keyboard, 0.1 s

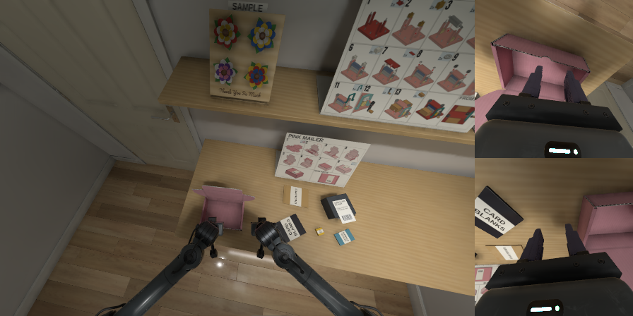R 106 831 55, 0 98 19, -100 0 0, 44. L -107 829 56, 1 98 19, -100 1 0, 44. Base. Head 0 63. Camera 946, 0 89 45, 100 0 0

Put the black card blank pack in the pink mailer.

B -2 -29 0.3
